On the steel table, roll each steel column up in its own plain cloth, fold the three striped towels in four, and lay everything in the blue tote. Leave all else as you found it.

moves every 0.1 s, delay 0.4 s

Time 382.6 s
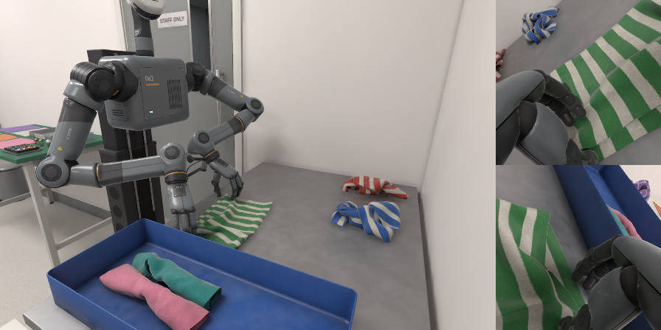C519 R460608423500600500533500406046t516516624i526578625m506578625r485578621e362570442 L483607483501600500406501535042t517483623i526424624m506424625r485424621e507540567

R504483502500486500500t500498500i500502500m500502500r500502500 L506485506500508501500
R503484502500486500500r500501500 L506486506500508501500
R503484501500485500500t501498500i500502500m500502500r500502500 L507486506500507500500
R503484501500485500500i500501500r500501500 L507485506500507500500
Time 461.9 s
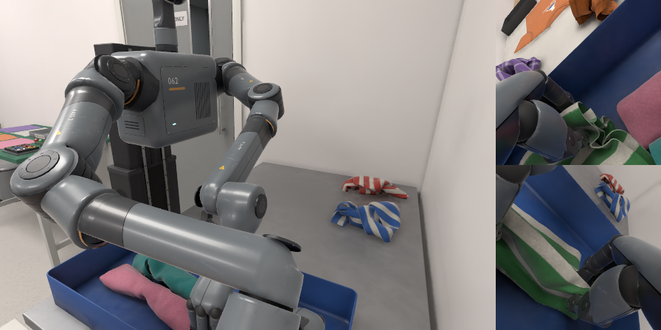C519 R521606323517599501546491588000t518542623i525559625m506558625r487551621e434539345 L490604339508600496548500588000t517458622i524442625m506444625r487449621e516520442

R500500499t501512495i499489496m500494497r500501500 Lt502488495i499511496m500504497r500499500e500506502
Rt500500499i500497498m500500498r499507500 Lt501501499i500502498m500498498r499493500
Rt499494500i500499499m500500499 L500500499t500506501i500500499m500498499r499493500e499507502
R500501500t499488501i501506500m500506500r499509499 L500500499t500512501i501494499m500493500r499491499e499507502
Rt499491501i500504500m500503500r500505500 Lt500509502i500496500m500496501r499494500e500506502
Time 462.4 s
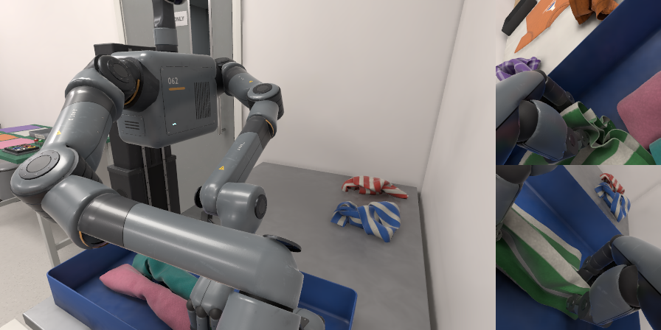C519 R521606322516599501546491588001t518541623i525559625m506558625r487552621e434539345 L490605339508600496548500588000t517458622i524442625m506444625r487449621e516521442

Rt500490501i501508500m500507500r499508500 L501500499t500511501i501492501m500492501r499491500
R500500500499500501500t500497500i500502500m500502500r500503501 Lt500503500i500497500m500497500r500496501
Rt500494500i501507500m500507500r499507500 Lt500506500i501493500m500493500r499492500
Rt500498500i500502500m500502500r500503500 L499500500t500501500i500499500m500499500r500499500
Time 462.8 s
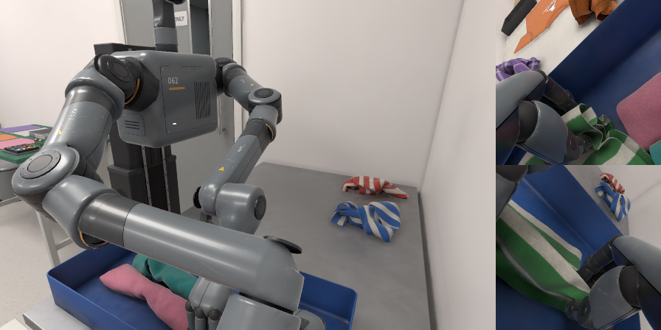C519 R521606322517599501546491588014t517532623i525562625m506562625r486561620e435539346 L490605339508600496548500588013t517468623i525438624m506438624r486440620e515524443

R499500499t500493500i501507500m500507500r499508500 Lt500506500i501494500m500494500r499494500
Rt500498500i500502500m500502500r500502500 L500500499t500502500i500498500m500498500r500498500
Rt500493500i501507500m500507500r499507500 L500501499t500507500i501493500m500493500r499493500
R500499500t500498500i500502500m500502500r500501500 L499500500t500502500i500499500m500499500r500498500
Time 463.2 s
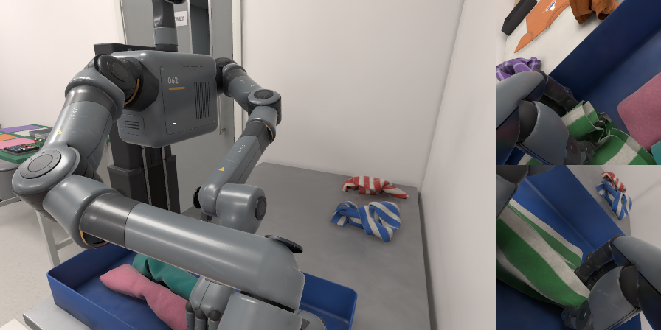C519 R521606322516599500546493588025t516526624i525568624m506568624r486567621e435539346 L490605339508600496548500588025t517474624i525433624m506432625r486432621e515524443

R499495499499500500500t500494500i501506500m500506500r499506500 L499495499t500507500i501494500m500494500r499494500
R498491498498500501500t500498500i500502500m500502500r500502500 L499490497t500502500i500499500m500499500r500499500
R498489497t500495500i500505500m500505500r500505500 L498489497t500505500i501495500m500495500r500495500
R498488497499500501500t500498500i500502500m500502500r500502500 L497489497t500501500i500499500m500499500r500499500
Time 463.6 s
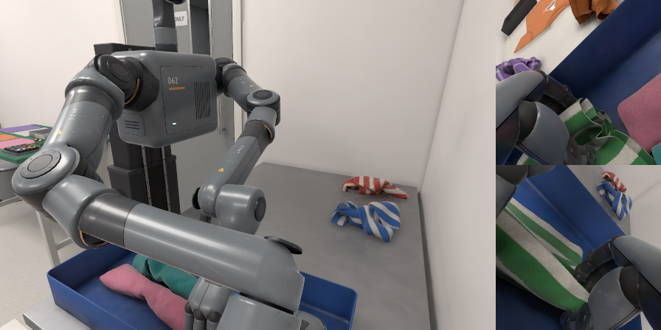C519 R521606322516599500546493588034t516522624i526572624m506572625r485573621e435539345 L490605338508600496548500588033t517478624i526428625m506428625r485428621e514524442

R498489497499501501500t500496500i500503500m500503500r500503500 L498488497t500504500i500496500m500496500r500496500
R498489497498501501500r500502500 L499488497
R498484497 L499484497
R499480498498500501500 L499480498
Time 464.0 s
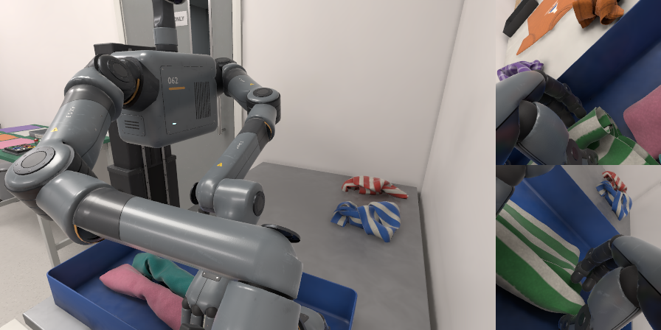C519 R520602321515599498546495588043t516517624i526576624m506577625r485577621e433538345 L489601337508600496548500588041t517482624i526424625m506424625r485424621e515523442

R499478499498500501500 L499478499
R499478500498500501500 L499478500
R501478504 L502478504498500501500
R503477509 L504477510497500502500e524484512
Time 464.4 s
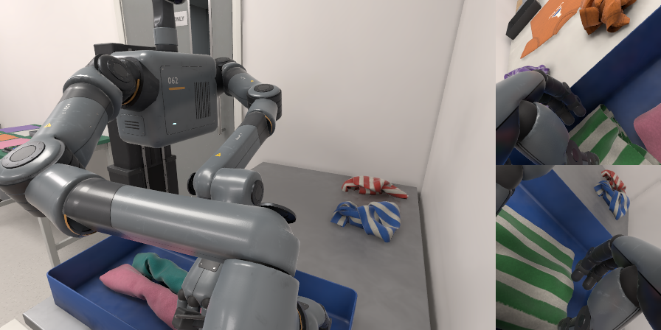C519 R519595319513599495547498588047t516515624i526578624m506579625r485579621e431535343 L488594336508600496548500588047t517485624i526422625m506421625r485421621e516519442

R504477513 L505477513496500503500e526484514
R505477513 L505477514496501503500
R505477513 L505477514496501502500
R504478511e497490497 L504478512497500502500
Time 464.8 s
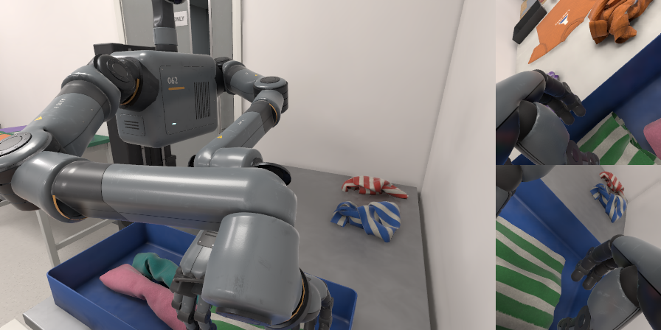C519 R519587320513599494547500588048t516514624i526578624m506579625r485579621e429532342 L489586337507600494548502588047t517485624i526422625m506421625r485421621e519515443

R502487507 L502487507
hold
L500500500
hold
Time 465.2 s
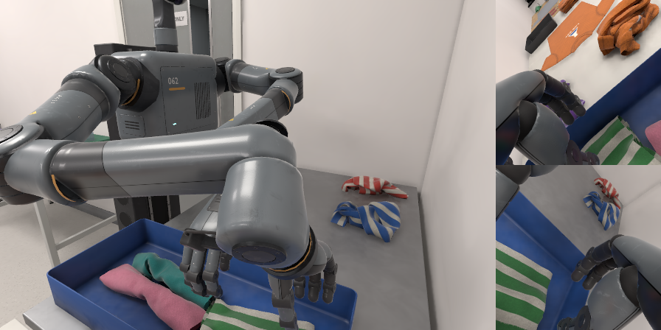C519 R522577326512599494547500588048t516514624i526578624m506579625r485579621e427529341 L491575342504599487548509587047t517485624i526422625m506421625r485421621e530509450

hold
L500500501
R501497504500501500500 L503498508500499501500
R505494508501502500500 L509494521500496501500
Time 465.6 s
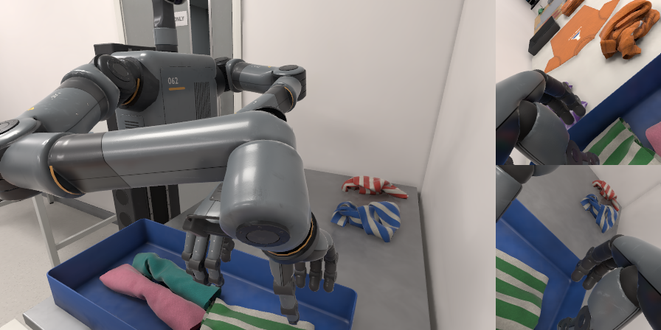C519 R522575327512599494547500588048t516514624i526578624m506579625r485579621e427527340 L491573343503599487548510587047t517485624i526422625m506421625r485421621e533508452

R508492512502503500500i500501500m500501500 L515491530500494501500i500499500r500499500
R509491515502503500500 L517491534500493502500
R509492515502503500500 L516491534501493502500
R509492515502503500500 L515491533501494502500e519496530
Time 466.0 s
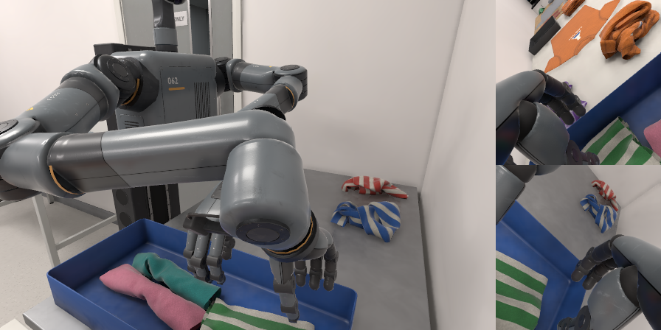C519 R523573328512599494549499587048t516514624i526578624m506579625r485579621e427527340 L492572347503599487545510588047t517485624i526422625m506421625r485421621e536507456

R508493515502503500500r500501500 L515493532501494501500t500501500m500499500e517494531
R508494515502503500500 L516494532501494501500
R509495515502503501500 L517494533501494502500
R510495516502503501500 L517494533501493502500
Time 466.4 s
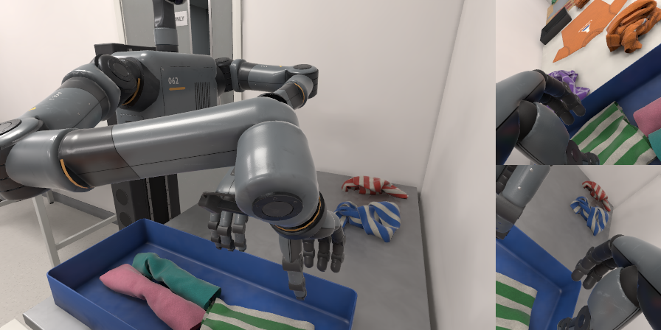C519 R526570334512599496552497585049t516514624i526579624m506580625r485579621e427528340 L498568360502599487537511592048t517486624i526421625m506421625r484420621e544507466

R508496513502502500500 L513496525501495501500e507507526
L506498511e502524516
L500500501501500500500e497539508
Le493544504
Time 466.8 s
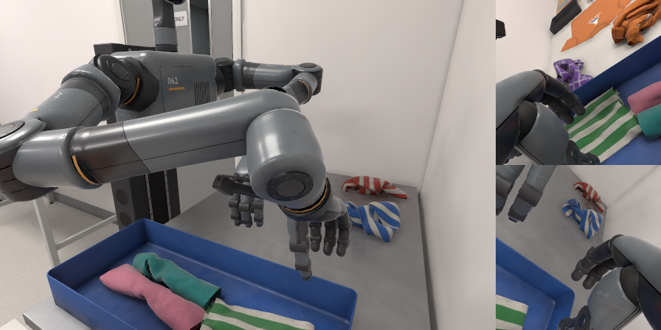C519 R530568340511599499556495583049t516514624i526579624m506580625r484580621e429528340 L505566374500599488528512595049t516486624i526421625m506420625r484420621e551506481

R500500500 L500500499e489545503
Le485546502
Le482545501
Le478544499
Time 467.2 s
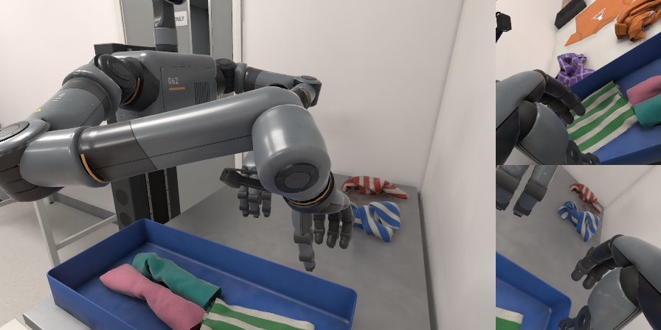C519 R531567343511599500557494582049t516514624i526579624m506580625r484580621e430528340 L507565379500599489525511596049t516486624i527421625m506420625r484420621e552515490

Le474543497
Le471541495
Le467539493
L500500501e464535492
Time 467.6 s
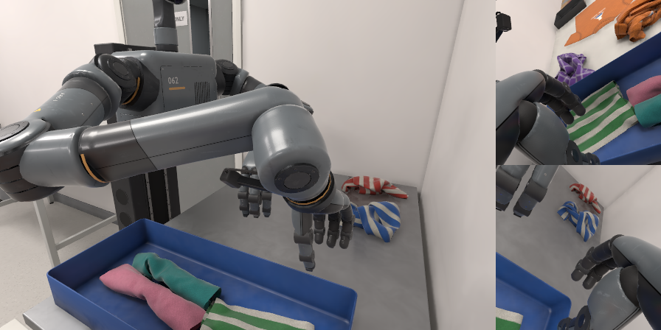C519 R531567343511599500557494582049t516514624i526579624m506580625r484580621e430528340 L508565379500599489525511596049t516486624i527421625m506420625r484420621e543540490

R502499504500501500500 L505499509500498500500e473526501
R506498511501503500500 L512498521501495501500e488515516
R510498517502503500500 L517497530501494501500e499508526
R512498519502503500500 L518498533500493501500
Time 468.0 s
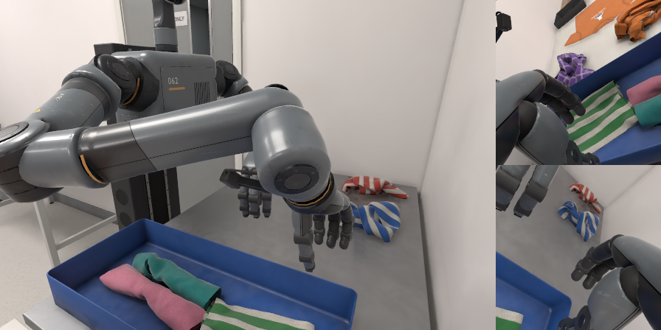C519 R531567343511599500557494582049t516514624i526579624m506580625r484580621e430528340 L508565379500599489525511596049t516486624i527421625m506420625r484420621e529556487

R511499519502504500500 L517499533500492501500
R510499518501505500500 L517500531501490501500
R510500518501506500500 L517500531501488500500
R510500519501506500500 L518500531501488500500
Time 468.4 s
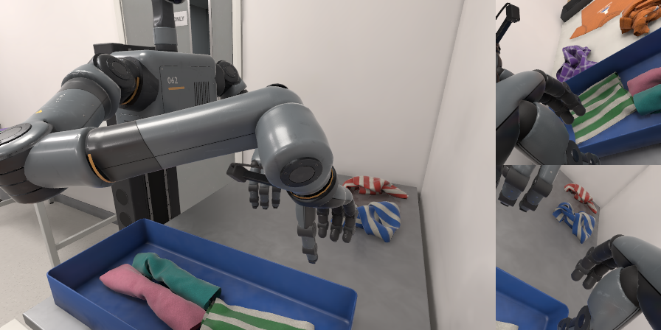C519 R535567349511599502560492579049t516514624i526579624m506580625r484580621e432529341 L514564390499599489516511598049t516486624i527421625m506420625r484420621e526562497

R511500520501506500500 L518501531501488500500
R512500520500506500500 L518501531501488500500
R512501520500506501500 L519501531501488500500
R512501521501505500500 L519502531501488500500
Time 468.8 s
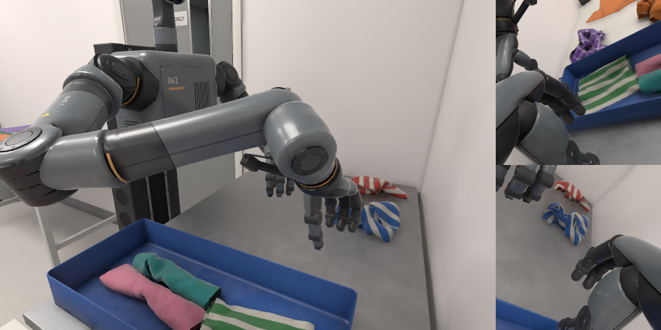C519 R539567357510599503567491574049t516514624i526579624m506580625r484580621e433531342 L521564404500599489499511599049t516486624i527421625m506420625r484420621e524564511

R512502521501505500500 L519502531500488500500e484503526
R512502521501506500500 L519502530500488500500e469515514
R512502521501506500500 L519502529500488500500e442533486
R512502522501506500500e510502503 L519502530501488500500e422538461
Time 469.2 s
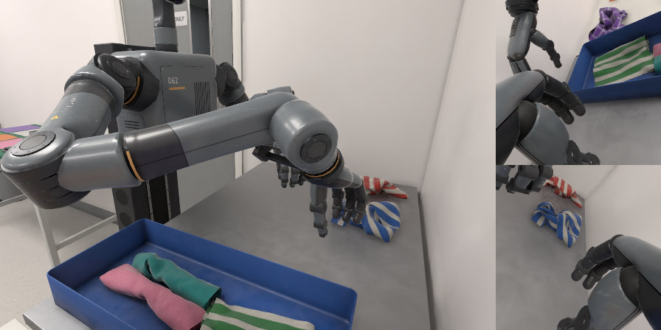C519 R545567366510599503573491568049t516514624i526579624m506580625r484580621e437532343 L529564418502599490481510598049t516486624i527421625m506420625r484420621e519565523

R512503522500506500500 L519504530502488500500e423527451
R512504522500506500500 L520505530502488499500e438513453
R513505523501506500500 L521505531502488499500e455505461
R514505524501506500500 L521505531501488500500e468500469
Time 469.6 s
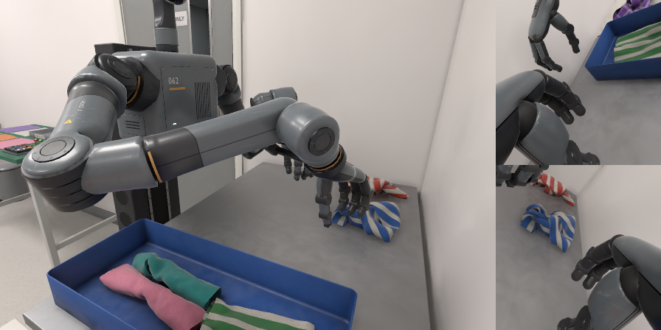C519 R550568374509600503578491562049t516514624i526579624m506580625r484580621e440534344 L537565430503599489466511593049t516486624i527421625m506420625r484420621e506572525

R514505524501506501500 L521506530501488500500e480498480
R514505524501506501500 L521506529501488500500e490499492
R514506524500506500500 L521506529501488500500e499501507
R514507525500506500500 L521507530501487500500e506502522
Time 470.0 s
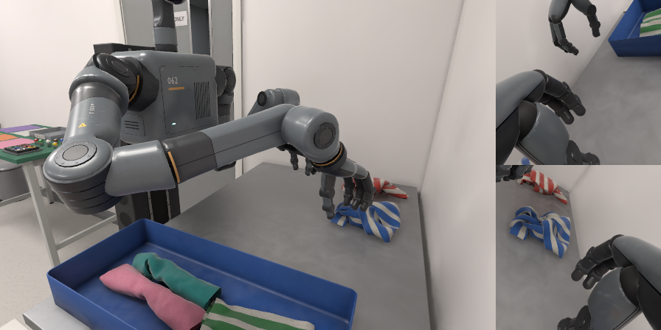C519 R555570384509600503584491554049t516514624i526579624m506580625r484580621e445536346 L545567443505599491450510586049t516486624i527421625m506420625r484420621e478579505

R514507526501505500500 L522508530501488500500e509502532
R515507526501505500500 L522508530500488499500e509499536
R511505519500504500500 L516506521500491499500e505498527
R504503508 L507503509500496500500e502499512
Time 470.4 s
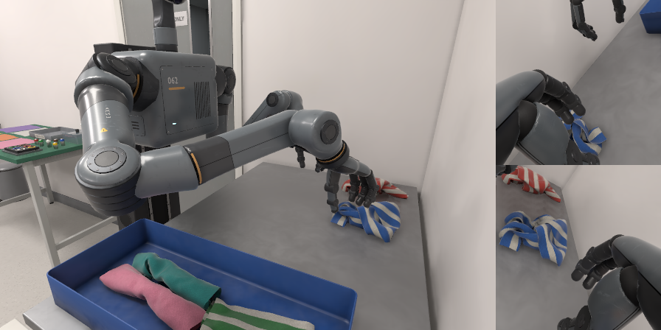C519 R562573396508600503589492545049t516514624i526579624m506580625r484580621e454540352 L555570458506600493433509573049t516486624i527421625m506420625r484420621e474579505

R500500501500501499500
hold
hold
hold
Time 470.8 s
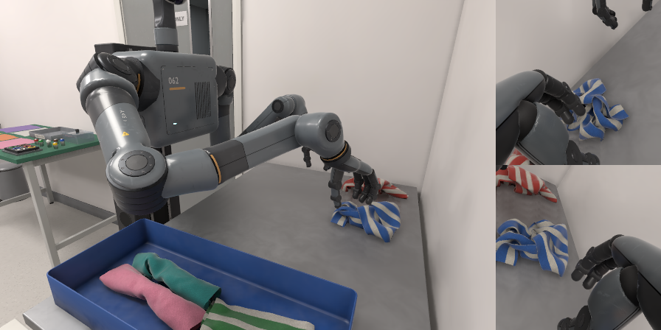C519 R566575404507600503591492541049t516514624i527579624m506580625r484580621e460542356 L562573467507600494424509565049t516486624i527421625m506420625r484420621e476579515

hold
R487497489500499500500 L503505495500506500500e507499511
R474495479500497500500 L507511490500513499500e515497522
R469494476500497500500 L508513489500515499500e517495524
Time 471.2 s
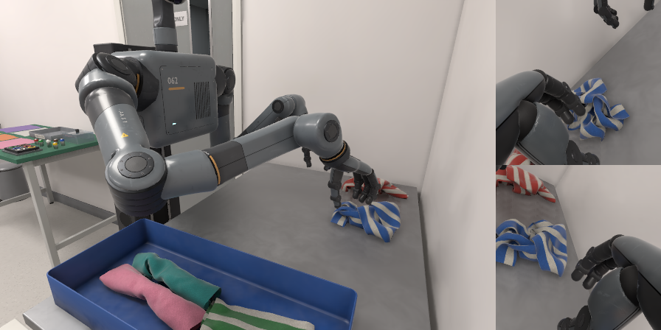C519 R566575404508600503591491540049t516514624i527579624m506580625r484580621e459543357 L562573467507600494424509564049t516486624i527421625m506420625r484420621e477579516

R471495478500497500500 L507514489499515500500e515496516
R474496480500497501500 L508515490499515500500e513497508
R475497481500497501500 L508516491499515500500t500499500e512498504
R477498483500497501500 L507516491499515499500e512498503
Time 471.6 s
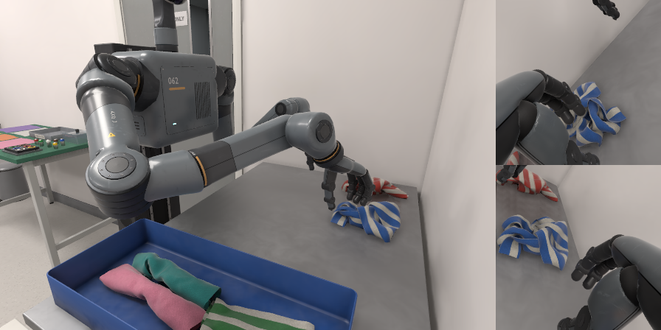C519 R557573397509600503590491542049t516514624i527579624m506580625r484580621e450542351 L564576464506600493435509575049t516486624i527421625m506420625r484420621e482578523

R479499486500497501500 L506517491499515499500e512498502
R481498489500497500500 L506518492500515500500e513497501
R483499491500497500500 L507518492500515500500
R486501493 L507519492499512500500
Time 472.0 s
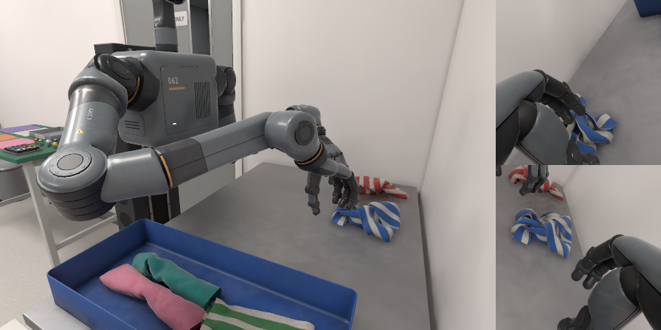C519 R547572389508600504588491546049t516514624i527579624m506580625r484580621e439539346 L568583459505600491453510588049t517486624i527421625m506420625r484420621e487576525

R487502495500498501500 L506520492499510500500
R488503496 L505521493500509499500
R489503496500499500500 L505521493500508499500
R491505497500499500500 L504522493500508500500
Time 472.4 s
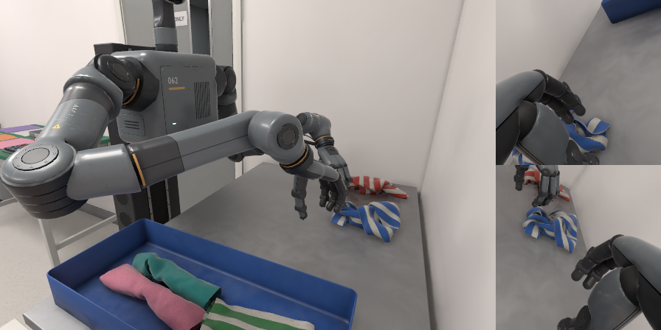C519 R540571385508600504586491550049t516514624i527579624m506580625r484580621e432537344 L570590456503599490471510595049t517486624i527421625m506420625r484420621e492575526

R493505499501498500500 L504521494500508500500
R496503500 L503514497
hold
L499500500
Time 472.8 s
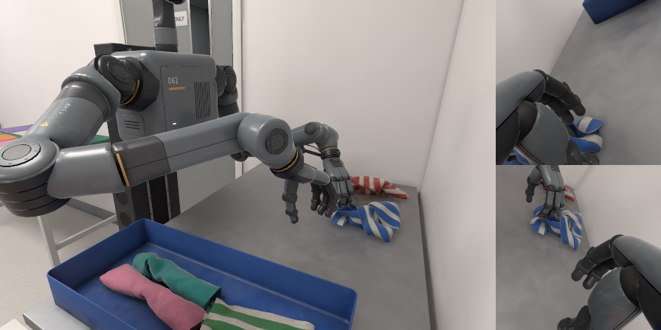C519 R535573383508600504585491551049t516514624i527579624m506580625r484580621e427535343 L572600453502599490484510598049t517486624i527421625m506420625r484420621e496575525

R499500500
hold
hold
L500500499
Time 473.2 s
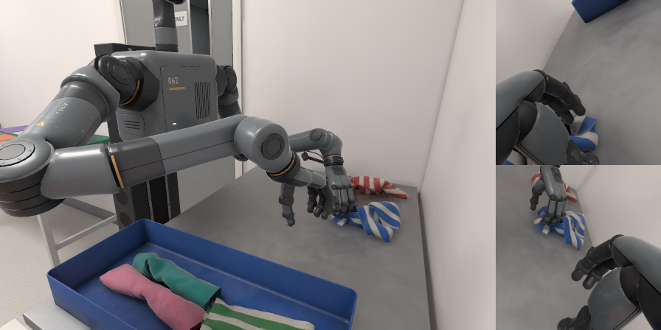C519 R534574383508600505585491552049t516514624i527579624m506580625r484580621e425535343 L573605452501599490490510599049t517486624i527421625m506420625r484420621e498574525

R500500500
hold
hold
L501496490
L501492481
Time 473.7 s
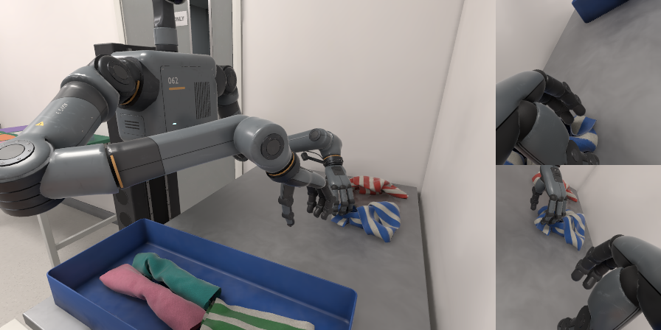C519 R533574383508600505585491552049t516514624i527579624m506580625r484580621e425535343 L573605452501599490490510599049t517486624i527421625m506420625r484420621e498574524

L501492478
L501496480
L501501481
R500500500 L501505483
L501510485
